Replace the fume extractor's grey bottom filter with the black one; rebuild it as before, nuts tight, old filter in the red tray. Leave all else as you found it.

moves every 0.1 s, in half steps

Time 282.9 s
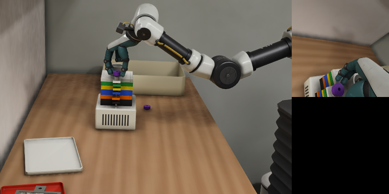C517 R482602649500600500416500555034t515523624i524571626m506571625r490541564l478539558e570594636

R504496499500384500500r500500502
R504496499500382500500l501500501
R504494499500380500500
R504496499500380500500
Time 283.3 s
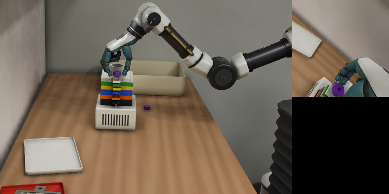C517 R482602649501600501403501478033t515523624i524571626m506571625r490540566l479539559e570599649

R504496499498382501500
R504496499498388501500t500504500i500494500m500495500
R504494499498406501500
R504494499498434501500t500504500i500494500
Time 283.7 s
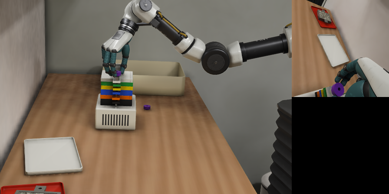C517 R482602649500600501440500420026t515526624i524566626m506567625r490540566l479539559e566588659

R504494499498476501500t500503500i500496500m500495500
R504496499500518500500t500501500i500499500m500499500
R504496499500560500500t500507499i499496499m500497499r500500499l500500499
R504498499500588500500t501516495i499492497m500494497r500500497l500500497
